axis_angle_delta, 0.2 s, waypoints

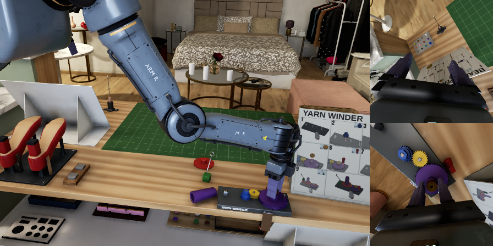R 379 -608 61, 0 0 -100, 97 -25 0, 34. L 532 336 411, 51 24 -83, -34 -83 -45, 94. Base. Camera -446 -650 661, 83 36 -43, 41 -91 2

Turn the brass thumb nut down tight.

right position: 0.0 0.0 0.1; rotation: 0.00 0.02 1.00 26.0
left position: 0.0 0.0 0.0
base: 0.0 0.0 0.0
